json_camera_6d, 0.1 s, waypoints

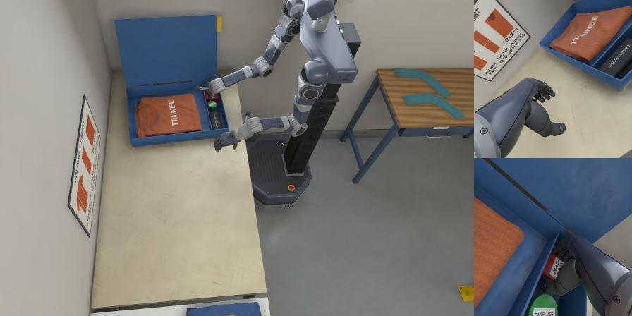R -162 -359 2151, -10 53 84, -24 -84 49, 63, tips 15 8 124, 21 86 125, 4 86 125, -12 86 122, -27 88 109. L -53 -58 1855, -10 53 84, 99 11 5, 63, tips 15 -8 125, 21 -86 126, 4 -85 126, -13 -86 122, -28 -88 109. Base. Camera 2462, 10 -53 -84
{"right": {"position": [-0.162, -0.359, 2.151], "rotation": [-0.967, 0.150, -0.208, -0.236, -0.836, 0.494], "gripper": 0.063, "thumb": [0.015, 0.008, 0.124], "index": [0.021, 0.086, 0.125], "middle": [0.004, 0.086, 0.125], "ring": [-0.012, 0.086, 0.122], "little": [-0.027, 0.088, 0.109]}, "left": {"position": [-0.053, -0.058, 1.855], "rotation": [0.061, -0.839, 0.540, 0.993, 0.105, 0.050], "gripper": 0.063, "thumb": [0.015, -0.008, 0.125], "index": [0.021, -0.086, 0.126], "middle": [0.004, -0.085, 0.126], "ring": [-0.013, -0.086, 0.122], "little": [-0.028, -0.088, 0.109]}, "base": [0.000, 0.000, 0.000]}

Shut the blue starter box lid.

{"right": {"position": [-0.160, -0.370, 2.133], "rotation": [-0.965, 0.160, -0.206, -0.244, -0.834, 0.495], "gripper": 0.063, "thumb": [0.016, 0.007, 0.124], "index": [0.021, 0.086, 0.125], "middle": [0.004, 0.086, 0.125], "ring": [-0.012, 0.087, 0.122], "little": [-0.027, 0.088, 0.109]}, "left": {"position": [-0.053, -0.058, 1.854], "rotation": [0.051, -0.844, 0.534, 0.993, 0.099, 0.061], "gripper": 0.063, "thumb": [0.015, -0.007, 0.125], "index": [0.021, -0.086, 0.126], "middle": [0.004, -0.086, 0.126], "ring": [-0.013, -0.085, 0.122], "little": [-0.027, -0.088, 0.109]}, "base": [0.000, 0.000, 0.000]}
